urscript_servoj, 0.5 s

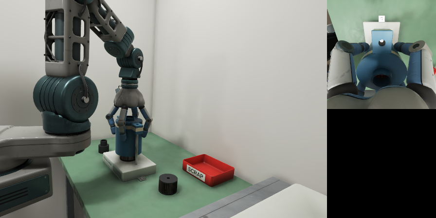R joints 34 -47 -4 134 0 50 73, 448 -36 139, 0 0 -100, 50 -87 0, 90, tips 0 -54 157, 54 0 157, 0 56 157, -55 0 157. Torso joints 581. Base. Camera -60 -621 375, 75 63 -19, 65 -76 5
servoj([0.6013, -0.8261, -0.0756, 2.3432, 0.0001, 0.8759, 1.2753])
rq_move(111)
set_thumb([0.000, -0.054, 0.157])
set_index([0.054, 0.000, 0.157])
set_middle([0.000, 0.056, 0.157])
set_ring([-0.055, 0.000, 0.157])
set_torso([0.581])
set_base([0.000, 0.000, 0.0000])

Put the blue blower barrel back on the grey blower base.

servoj([0.5945, -0.8177, -0.0110, 2.3838, 0.0003, 0.7712, 1.2745])
rq_move(132)
set_thumb([0.000, -0.055, 0.157])
set_index([0.056, 0.000, 0.157])
set_middle([0.000, 0.057, 0.157])
set_ring([-0.056, 0.000, 0.157])
set_base([0.000, 0.000, 0.0003])
